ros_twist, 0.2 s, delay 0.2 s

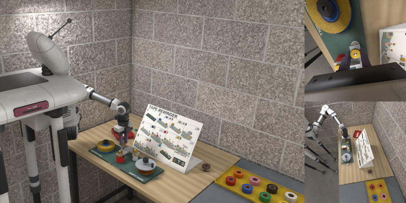R 616 -4 92, 1 -1 -100, 100 1 1, 28. Base. Camera -472 -1221 996, 69 63 -36, 68 -73 3

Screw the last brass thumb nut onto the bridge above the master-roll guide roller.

twist: {linear: {x: 0.000, y: 0.000, z: 0.000}, angular: {x: 0.00, y: 0.00, z: -0.42}}
gripper: {position: 0.000}
cmd_vel: {linear: {x: 0.000, y: 0.000}, angular: {z: 0.00}}
